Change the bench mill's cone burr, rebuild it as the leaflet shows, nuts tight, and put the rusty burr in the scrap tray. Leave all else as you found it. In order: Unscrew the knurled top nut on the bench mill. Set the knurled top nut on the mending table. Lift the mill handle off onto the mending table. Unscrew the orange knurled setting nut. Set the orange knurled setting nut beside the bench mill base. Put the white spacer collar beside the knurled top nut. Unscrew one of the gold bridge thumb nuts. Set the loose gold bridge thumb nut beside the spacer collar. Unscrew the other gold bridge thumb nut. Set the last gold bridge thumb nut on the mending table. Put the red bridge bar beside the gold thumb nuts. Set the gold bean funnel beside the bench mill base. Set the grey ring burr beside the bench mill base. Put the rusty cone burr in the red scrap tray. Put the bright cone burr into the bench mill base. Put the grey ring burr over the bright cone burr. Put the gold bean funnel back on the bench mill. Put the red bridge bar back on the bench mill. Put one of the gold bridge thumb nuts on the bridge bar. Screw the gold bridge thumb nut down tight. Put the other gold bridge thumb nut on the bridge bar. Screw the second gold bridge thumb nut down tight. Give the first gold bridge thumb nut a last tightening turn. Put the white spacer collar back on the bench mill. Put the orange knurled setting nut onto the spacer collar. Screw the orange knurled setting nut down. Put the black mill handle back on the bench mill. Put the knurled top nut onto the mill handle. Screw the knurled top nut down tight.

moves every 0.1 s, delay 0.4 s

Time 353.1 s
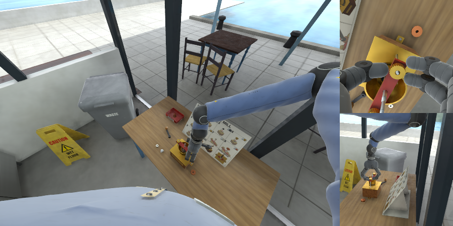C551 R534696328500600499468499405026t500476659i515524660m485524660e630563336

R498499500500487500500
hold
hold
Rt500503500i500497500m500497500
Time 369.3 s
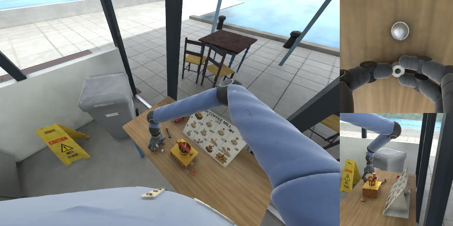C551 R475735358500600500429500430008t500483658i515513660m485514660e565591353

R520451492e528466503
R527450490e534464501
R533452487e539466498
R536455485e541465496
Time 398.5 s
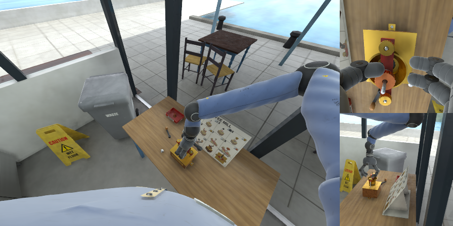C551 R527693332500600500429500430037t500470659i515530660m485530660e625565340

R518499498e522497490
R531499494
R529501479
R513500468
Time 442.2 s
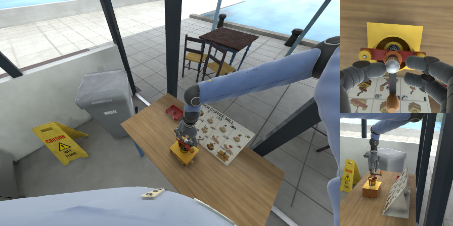C551 R522675338500600500430500571028t500473659i515524660m485523660e619547342

R528501520t500500499
R511499516t500499500
R492499498
R480498488
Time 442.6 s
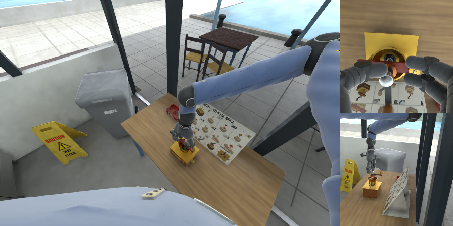C551 R521675336500600500430500571026t500475659i515524660m485523660e618546343

R477498488
R475499495
R478499501t500504499
R498499496e501499499
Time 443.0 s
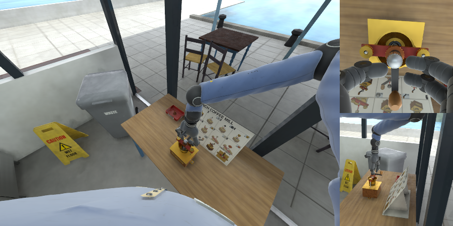C551 R525677340500600500430500572026t500475658i515524660m485523660e622548341

R519499488t500504499e521497489
R525499493t500501500e527498486
R517498504e520497489
R506500507t500499500
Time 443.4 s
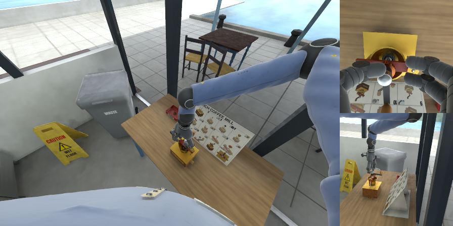C551 R517677338500600500430500572028t500473659i515524660m485523660e615549345

hold
hold
hold
hold
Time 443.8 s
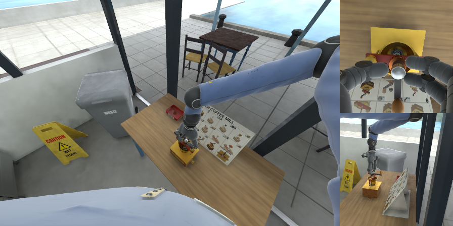C551 R524674337500600500430500572025t500476659i515524660m485523660e622545341

hold
R500499499
hold
R499499499
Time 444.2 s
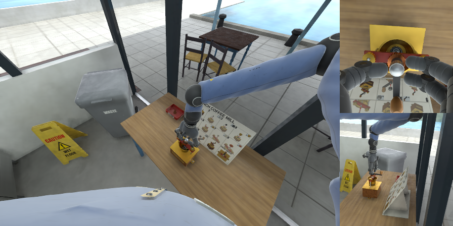C551 R525673337500600500430500572026t500475659i515524660m485523660e622544341

hold
hold
R505499506
R510499514
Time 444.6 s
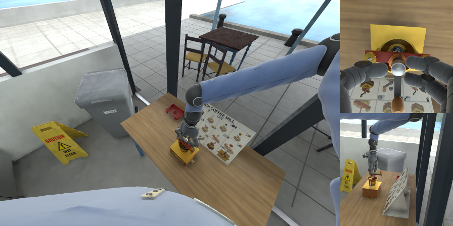C551 R525673337500600500430500572026t500475659i515524660m485523660e622544341

R500499521
R487499522
R488499506
R496499485e501500499
R495499475e500501500
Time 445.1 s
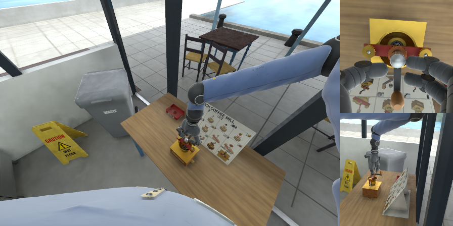C551 R528673341500600500430500572026t500475659i515524660m485523660e625544339

R484499475e490504506
R472498486e478505512
R472500497e478504511
R491500495t500503499
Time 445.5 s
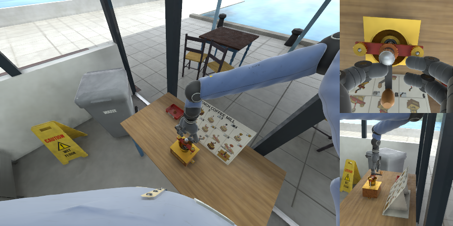C551 R526672342500600500430500571026t500475658i515524660m485523660e622542340

R515499490t500503499
R529499503
R528499520
R511499515t500499500e512497494
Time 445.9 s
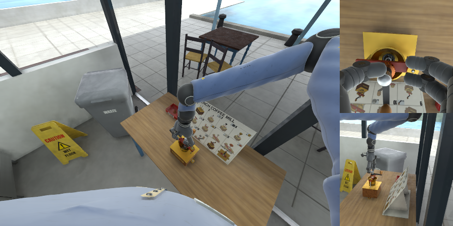C551 R517671338500600500430500571027t500474659i515524660m485523660e615543345

R492499499
R480499488
R477500487
R477498496t500502500
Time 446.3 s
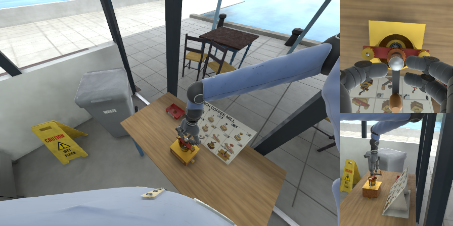C551 R527671341500600500430500572026t500476658i515524660m485523660e623543340

R479499501
R498499496t500504499
R518499489t500504499e522497489
R529498503t500503499e531494483
